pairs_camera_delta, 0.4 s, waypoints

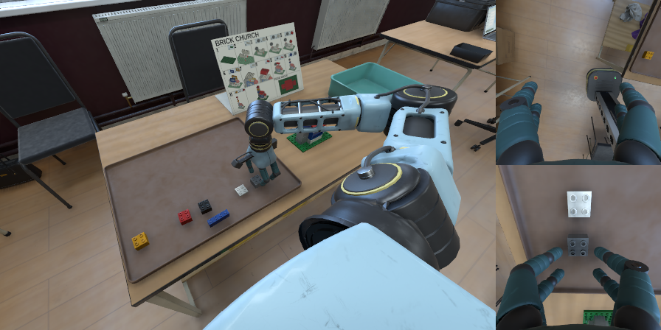R 44 26 646, 7 60 80, -57 -63 53, 44, tips 19 -30 131, 19 30 131, -19 30 131, -19 -30 131. L -483 205 143, 0 64 77, 72 -53 45, 112, tips 19 66 131, 19 -66 131, -19 -66 131, -19 66 131. Head -44 50. Camera 556, 0 -64 -77

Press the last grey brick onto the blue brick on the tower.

R: position x=+0 y=+11 z=+13 rotation rx=+0.0 ry=+0.0 rz=+0.0 grip=+1 index index_x=+0 index_y=+0 index_z=+0 middle middle_x=+0 middle_y=+0 middle_z=+0 ring ring_x=+0 ring_y=+0 ring_z=+1 | L: position x=+0 y=+0 z=+0 rotation rx=+0.0 ry=+0.0 rz=-0.1
